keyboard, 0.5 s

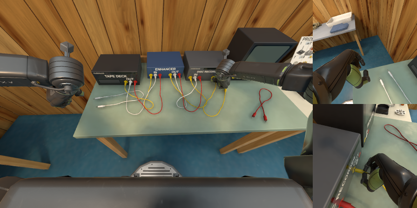R 375 488 528, -21 84 50, 96 26 -3, 0, tips 17 37 106, 20 53 108, 6 45 63, -10 43 56, -22 42 51. L -339 346 290, -7 92 40, 98 0 19, 7, tips 17 -31 106, 18 -63 108, 6 -44 74, -10 -40 66, -22 -39 60. Base. Head 0 54. Camera 1326, 0 81 59, 100 0 0

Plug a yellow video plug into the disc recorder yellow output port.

R> a1 r1 w5 L> r1 s1 x1 B 0 0 -0.1
